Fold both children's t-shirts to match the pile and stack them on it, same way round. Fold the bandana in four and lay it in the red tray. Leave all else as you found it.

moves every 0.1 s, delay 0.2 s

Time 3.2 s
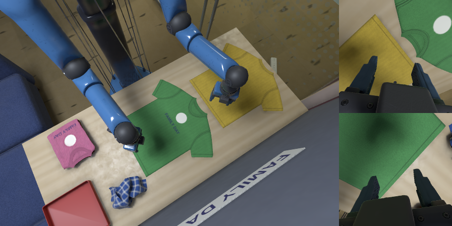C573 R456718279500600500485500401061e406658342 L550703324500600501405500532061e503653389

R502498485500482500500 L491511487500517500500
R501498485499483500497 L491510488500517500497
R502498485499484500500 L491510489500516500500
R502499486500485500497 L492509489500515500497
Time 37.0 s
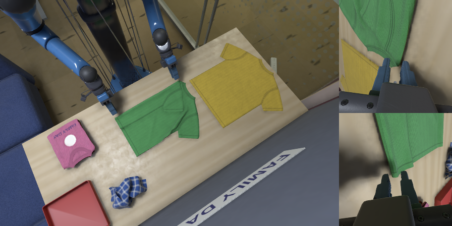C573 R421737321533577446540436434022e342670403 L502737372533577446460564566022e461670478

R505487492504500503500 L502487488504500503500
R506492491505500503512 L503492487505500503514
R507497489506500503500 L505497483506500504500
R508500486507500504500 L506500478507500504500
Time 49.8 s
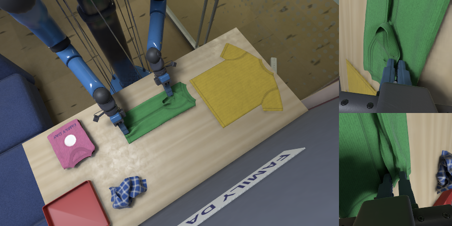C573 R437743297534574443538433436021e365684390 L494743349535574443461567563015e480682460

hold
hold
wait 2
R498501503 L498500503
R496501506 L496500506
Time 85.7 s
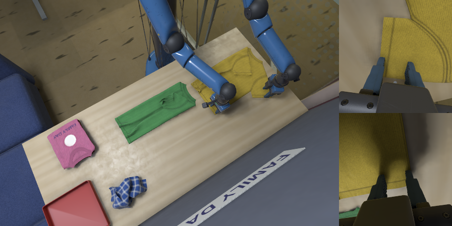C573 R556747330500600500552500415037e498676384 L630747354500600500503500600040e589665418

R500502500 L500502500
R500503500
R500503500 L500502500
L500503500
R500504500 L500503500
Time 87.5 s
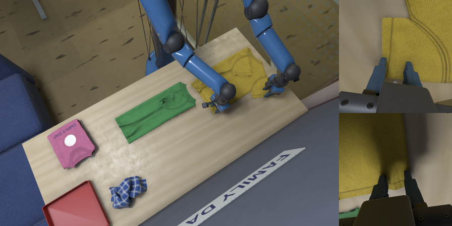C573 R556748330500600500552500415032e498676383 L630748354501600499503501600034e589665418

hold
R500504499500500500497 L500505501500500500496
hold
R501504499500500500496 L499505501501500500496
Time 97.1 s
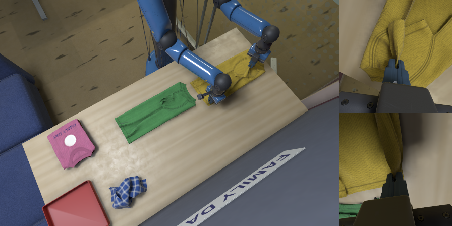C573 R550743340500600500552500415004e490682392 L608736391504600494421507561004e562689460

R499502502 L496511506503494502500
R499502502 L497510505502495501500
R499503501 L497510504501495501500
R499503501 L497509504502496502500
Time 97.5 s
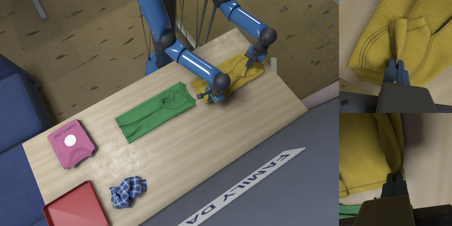C573 R550744340500600500552500415004e489683393 L607740394501600498415502553004e562689461

L498507503502496501500
L499504502
L500502501
hold
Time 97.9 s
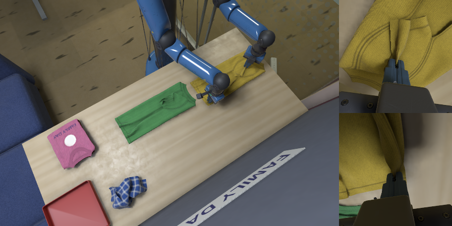C573 R550744341500600500552500415004e489683393 L606743395500600500412500548004e562689461

L500501500
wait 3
R499501502500500500520 L499501501500500501520
R498501503 L497502502
R498501504 L496503502500500500500
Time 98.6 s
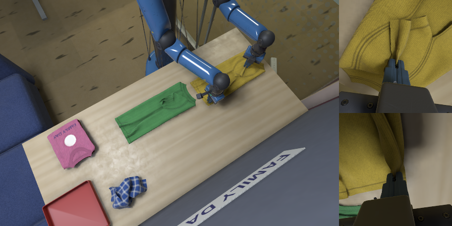C573 R549744341500600500552500415004e489683393 L606744395500600500412499548004e561689461

R498501504 L496503502
R498501503 L497502502
R498501503 L497502502
R497501504 L495502502
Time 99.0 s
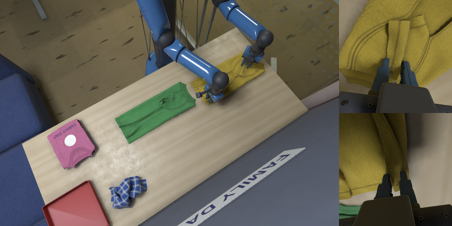C573 R549744343500600500552500415024e488683394 L604744396499600500412499548024e561689462

R497502505 L494502503
R497502506 L494502503
R497501505 L494501503
R497501505 L494501504
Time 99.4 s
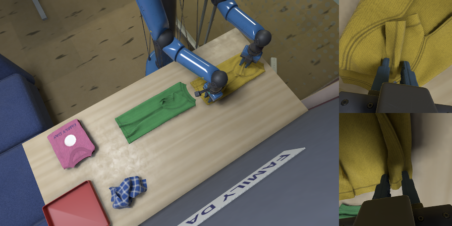C573 R547745344500600500552500415024e486684395 L602745397499600501412499548024e560689464

R497501505 L494501504
R497501505 L493501503
R497501504 L493501503
R497501504 L493501504
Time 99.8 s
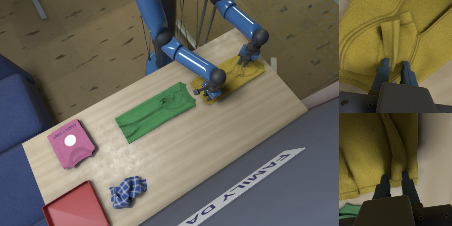C573 R546745346500600500552500415024e485685397 L599745399499600500412499548024e558689466

R498501504 L493501505
R498501504 L492501504
R497501504 L492501504
R497501504 L492501504
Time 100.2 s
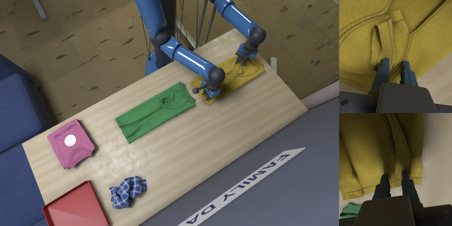C573 R545745348500600500552500415024e483686399 L596745401499600500412499548024e556689469

R498500504 L492501504
R498497504500502500500 L494497502500502500500
R497494505500504500500 L496493500500504500500
R496491506500505500500 L495489499500505500500
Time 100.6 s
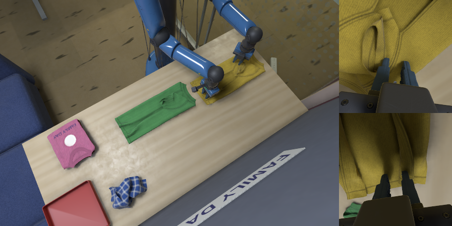C573 R544745350500600500552500414024e482686400 L593745402499600500413499549024e555689472

R495490507500506500500 L494487498500506500500
R495489508500507500500 L494487498500507500500
R495489507500507500500 L494487498500507500500
R495490506500506500500 L495489498500506500500
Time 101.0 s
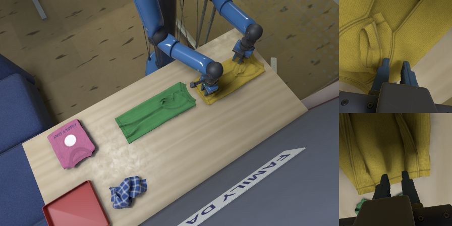C573 R542740353500600500544500410024e480687402 L591740401500600500417499556024e555689472

R497493505500504500500 L496491498500504500500
R499496503500502500500 L498495499500502500500
hold
hold
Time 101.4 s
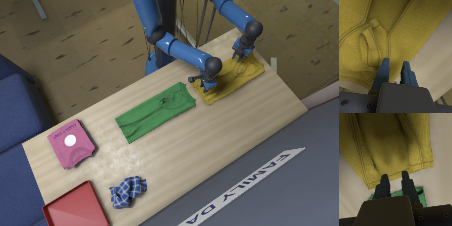C573 R541736355500600500537499407024e478688404 L588735401500600500422500562024e555689472

hold
R500499500 L500499500
R500492500e501492499 L500492500e500492500
R500484500e501483499 L500484500e500483500
R500478500e501478499 L500478500e500479500
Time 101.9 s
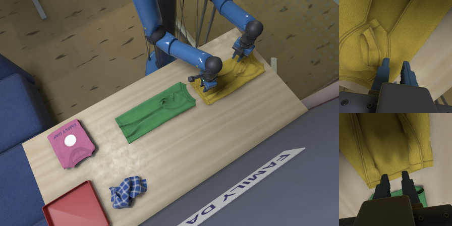C573 R540735355500600500537500407024e478688404 L589734401500600500422500562024e555689472

R499476501e501479499 L499476501e500479500
R500477500e501479499 L500477501e500480500
R500482500e500480500 L500482500e500480500
R500490500e500482500 L500490499e499482501
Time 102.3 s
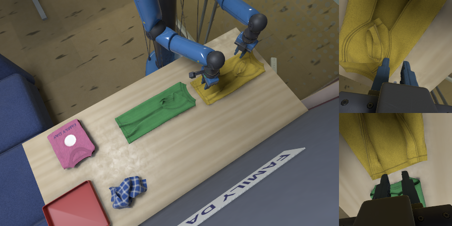C573 R540725355500600500537500407024e478679404 L589724401500600500422500562024e555681472

L500498500
hold
hold
hold
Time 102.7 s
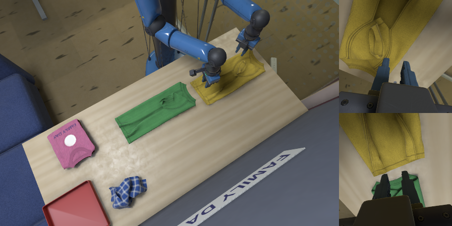C573 R540721355500600500537500407024e478672404 L589720401500600500422500562024e555674472

hold
R498501502500503500522 L499500494500504500522
R497501503500506500500 L498500488500507500500
R496502504500507499500 L497501484500509500500
R496502505499507499500 L497501482500510500500
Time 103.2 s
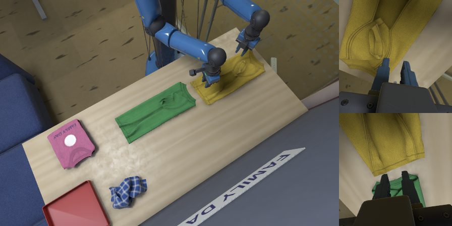C573 R540721356500600500535500406024e477673404 L588720400500600500423500564024e555675471

R496502505499508499500 L497501481499511500500
R496502506499509499500 L496501480499512501500
R495502506499510499500 L495502478500513501500
R495502506499511498500 L495502478500514500500
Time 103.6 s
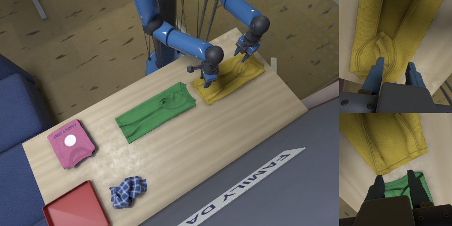C573 R539721358501600499524498403046e475673406 L587720392500600500434500575046e557674465

R495503506499511498500 L495502477500515500500
R495504507499512499500 L494503476500516500500
R495504507499513499500 L493503476499516500500
R495505507499512498500 L493503476499517500500
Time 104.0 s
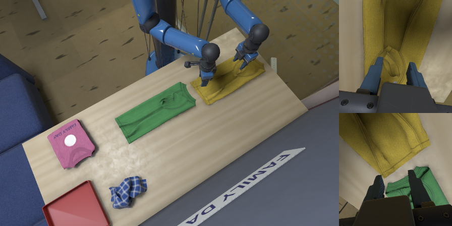C573 R536722360503600497508496400046e471674409 L585721382499600500451499587046e560673457

R496505506499512498500 L492504477500517500500
R496505506499513498500 L491504478500517500500
R496505506499514498500 L489504478499518500500
R496506506499514498500 L489505479499519500500
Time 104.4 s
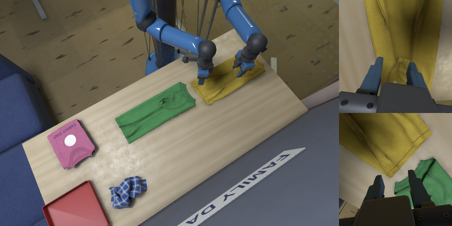C573 R534724363505600494489495401046e467674413 L582722372499600501475499597046e561672448

R497506505499514498500 L488505482500518500500
R498506504499514498500 L487505484500518500500
R498506504499513498500 L485505485500519500500
R498506504500513498500 L485506486499518500500
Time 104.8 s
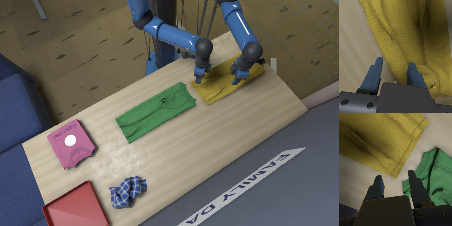C573 R533726366506599491468494406046e463675415 L577724363500600500503500600046e561669441

R499507504500513498500 L485507486499518500500
R499508504500512498500 L485508487500518500500
R499509504500512498500 L485509488500518500500
R500509504500512498500 L486510488500517501500
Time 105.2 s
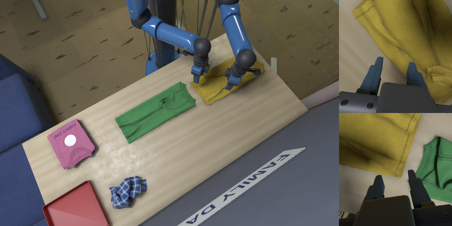C573 R532729367507599489449494414046e461674417 L570726356500600500531500595046e560667435

R501508504500511498500 L486510489500516501500
R501508504500511498500 L486510489499516500500
R501509504500511498500 L487511490499516500500
R502509503500510498500 L488510491500515500500
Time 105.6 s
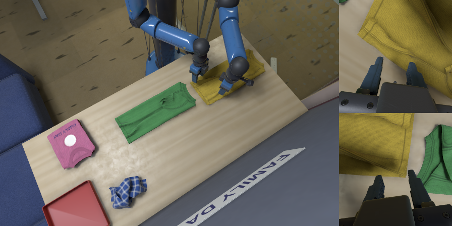C573 R532732369508599488436496424046e459674418 L565730351499600501553500585046e558665430

R501509503500509498500 L488510492500513500500
R501508502500509498500 L489510492500512500500
R501507502500508499500 L490510493500512500500
R502507502500507499500 L490508494499511500500
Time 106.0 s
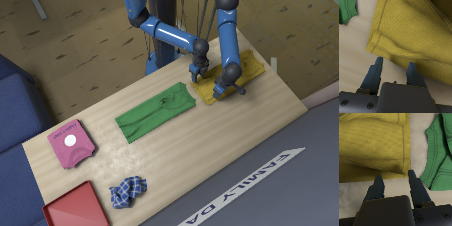C573 R533736370509599486423498436046e458674418 L558735347500600501573500569046e556662425

R502507502500506499500 L491508495500509500500
R502505501500506499500 L493506496500508500500
R501503500 L496504497
hold
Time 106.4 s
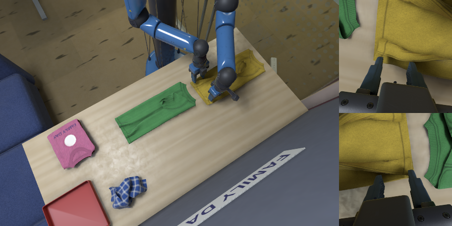C573 R534739371509599485416499445046e458674418 L554739344500600501583500556046e555660421

L500500500
hold
L500501500
R500503500 L500504500
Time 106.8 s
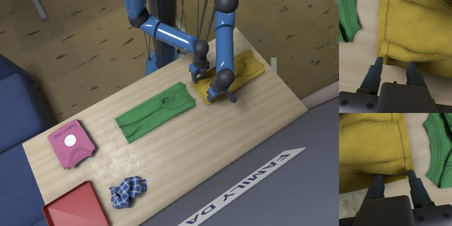C573 R534739371509598485415500448046e458674418 L553739343500600501585500552046e554659420

R499506500 L500506499
R498508500 L499508498
R498509500 L499510498
R498510499 L499511499
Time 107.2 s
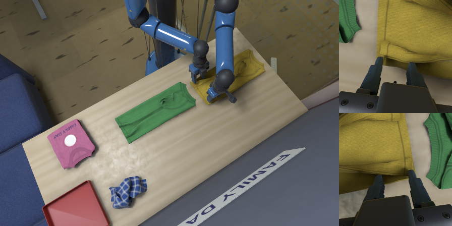C573 R534740371509598485415500448046e458674418 L553741343500600500585500552046e554659419

R498510499 L499510499
R498508500 L499509498
R499506500 L499508499499500500500
R499505500
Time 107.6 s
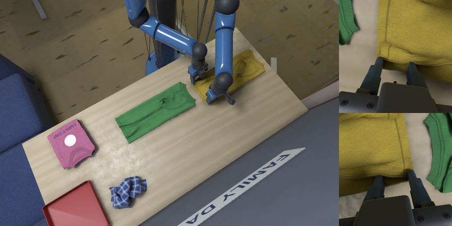C573 R533744371509598485415500448046e458674418 L552745342500600501585500552046e554657416

hold
L500501500
hold
hold
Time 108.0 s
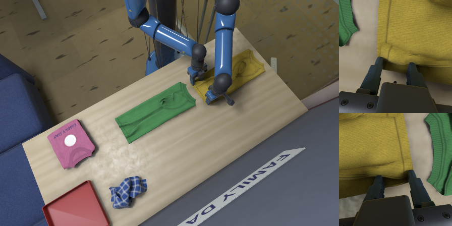C573 R532746371509598485415500448046e458674418 L552746342500600500585500552046e554656415

L500502500
R500502500 L500503500
R500503500 L500503500
L500503500
R500502500
R500503500501500500500 L500503500
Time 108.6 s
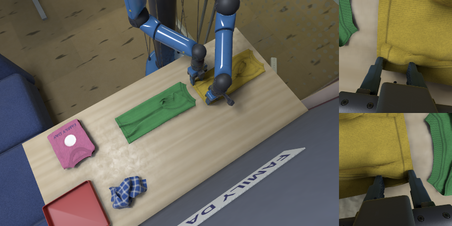C573 R532746371509598485415500448046e458674418 L552747342500600500585500552046e554655415

hold
R500503500 L500504500
hold
R500503499
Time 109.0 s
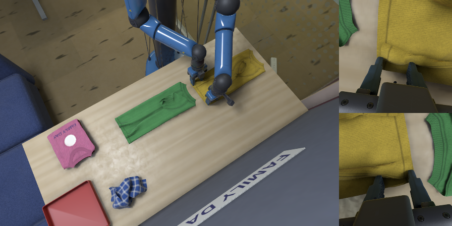C573 R533747371509599486415501448046e458674418 L552747342500600500585500552046e554655414

L500503501
R500504500500500500492 L500503501500500500493
L500504500
hold
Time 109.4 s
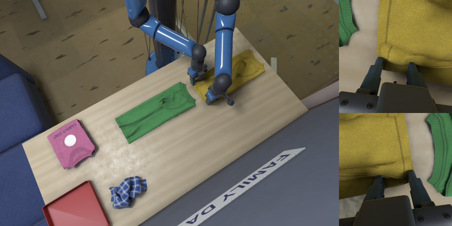C573 R533747371510599486415501448046e459674418 L552747342500600500585500552046e554655414

hold
R499504499500500501497 L500504501500500500496
hold
R499504499500500500493 L500504501500500500494
